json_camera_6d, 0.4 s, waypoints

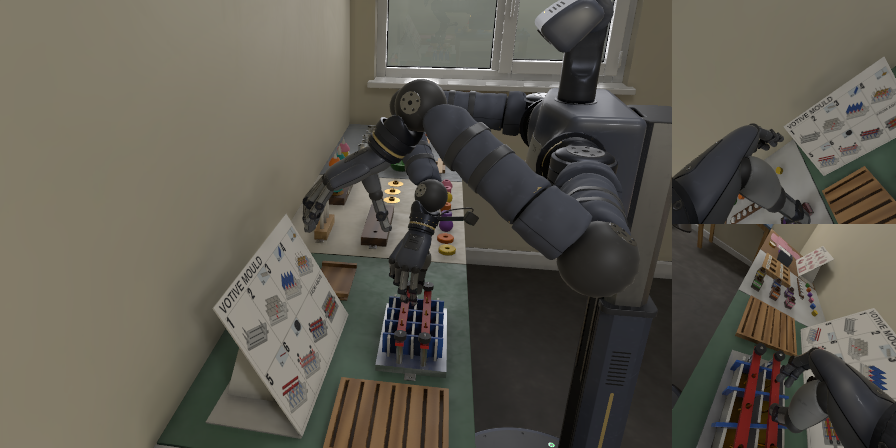R 174 155 1306, 1 91 42, -51 36 -78, 31, tips 15 24 124, 24 70 125, 6 70 125, -10 40 66, -21 39 59. L 21 -3 943, 1 91 41, 98 6 -16, 96, tips 15 12 123, 21 -106 124, 4 -106 125, -13 -107 122, -28 -104 102. Base. Camera 813, -1 -91 -41
{"right": {"position": [0.174, 0.155, 1.306], "rotation": [0.863, 0.205, -0.462, -0.505, 0.365, -0.782], "gripper": 0.031, "thumb": [0.015, 0.024, 0.124], "index": [0.024, 0.070, 0.125], "middle": [0.006, 0.070, 0.125], "ring": [-0.010, 0.040, 0.066], "little": [-0.021, 0.039, 0.059]}, "left": {"position": [0.021, -0.003, 0.943], "rotation": [0.173, -0.407, 0.897, 0.985, 0.065, -0.161], "gripper": 0.096, "thumb": [0.015, 0.012, 0.123], "index": [0.021, -0.106, 0.124], "middle": [0.004, -0.106, 0.125], "ring": [-0.013, -0.107, 0.122], "little": [-0.028, -0.104, 0.102]}, "base": [0.000, 0.000, 0.000]}

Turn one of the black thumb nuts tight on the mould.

{"right": {"position": [0.156, 0.173, 1.271], "rotation": [0.999, 0.006, -0.032, -0.032, 0.413, -0.910], "gripper": 0.032, "thumb": [0.015, 0.023, 0.125], "index": [0.024, 0.070, 0.125], "middle": [0.006, 0.070, 0.125], "ring": [-0.010, 0.040, 0.066], "little": [-0.021, 0.040, 0.059]}, "left": {"position": [0.021, -0.002, 0.943], "rotation": [0.173, -0.407, 0.897, 0.985, 0.064, -0.161], "gripper": 0.096, "thumb": [0.015, 0.012, 0.123], "index": [0.021, -0.106, 0.124], "middle": [0.004, -0.106, 0.125], "ring": [-0.013, -0.107, 0.122], "little": [-0.028, -0.104, 0.102]}, "base": [0.000, 0.000, 0.000]}
